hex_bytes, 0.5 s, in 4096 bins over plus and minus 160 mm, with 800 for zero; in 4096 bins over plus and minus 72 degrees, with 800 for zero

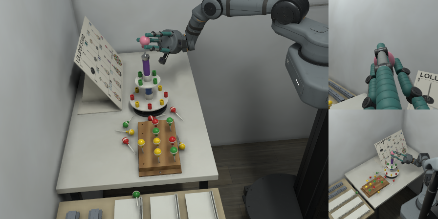R -98 590 1141, -57 -42 -70, -28 -71 65, 36. Base. Camera 906, -3 63 78, 100 4 0

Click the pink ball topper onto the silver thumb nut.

7B677D7CE7D282F95BC4E800800800
